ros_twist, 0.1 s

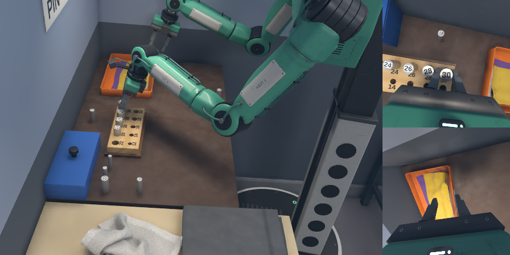R 634 -303 125, 31 6 -95, -93 -18 -31, 45. L 667 70 67, 37 6 -93, 19 -98 1, 29. Base. Camera 272 1252 899, 9 -80 -60, -98 -18 8

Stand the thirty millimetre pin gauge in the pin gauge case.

right_twist: {linear: {x: 0.000, y: 0.000, z: 0.000}, angular: {x: 0.00, y: 0.00, z: 0.00}}
right_gripper: {position: 0.045}
left_twist: {linear: {x: 0.001, y: 0.000, z: -0.016}, angular: {x: 0.00, y: 0.00, z: 0.00}}
left_gripper: {position: 0.019}
cmd_vel: {linear: {x: 0.000, y: 0.000}, angular: {z: 0.00}}
